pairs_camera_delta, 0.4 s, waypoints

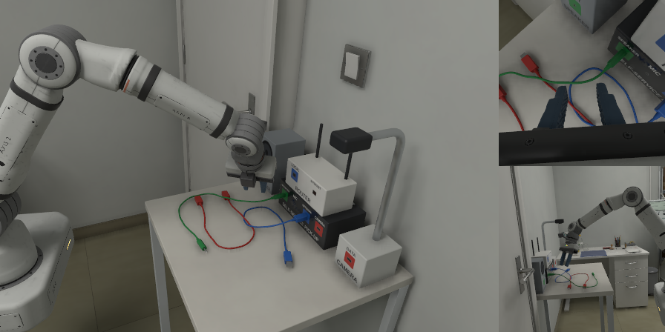R 14 51 953, 10 51 85, 97 14 -20, 35. Camera 605, 4 -87 -48

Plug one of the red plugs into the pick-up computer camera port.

position x=-49 y=-8 z=+45 rotation rx=+0.4 ry=-23.2 rz=-12.5
